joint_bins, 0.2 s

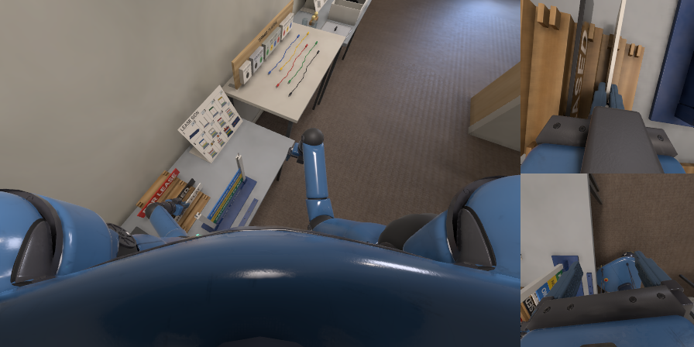R joints -2 7 104 1 -103 -157, 502 -198 305, 14 2 -99, -35 -93 -7, 94. L joints 50 1 64 28 -63 -91, 367 415 69, 37 -20 -91, -48 -88 0, 9. Torso joints 835. Base. Camera 91 -2 1039, 43 -1 -90, -3 -100 0

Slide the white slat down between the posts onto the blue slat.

128 128 128 128 128 128 255 128 126 135 127 124 130 1 128 128 128 128
